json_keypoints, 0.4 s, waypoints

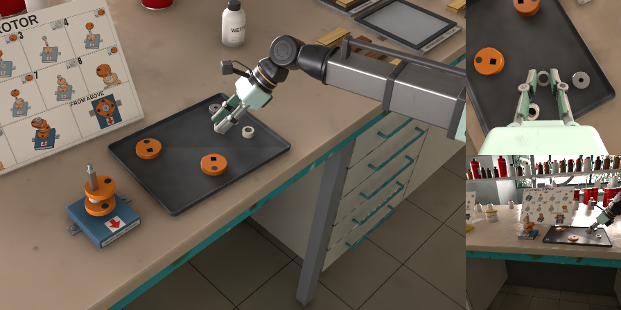R 312 -747 932, 57 -33 -75, -50 -87 0, 25. Base. Camera 994 -50 1746, -53 -50 -69, -72 70 4
{"arm": {"points": [243.6, -707.6, 1022.2, 323.3, -727.4, 931.9, 300.8, -766.3, 931.7]}, "base": [0.0, 0.0, 0.000]}

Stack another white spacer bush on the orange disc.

{"arm": {"points": [294.4, -702.3, 1078.6, 371.1, -728.0, 988.2, 352.8, -758.1, 988.2]}, "base": [-0.2, 0.0, 0.000]}
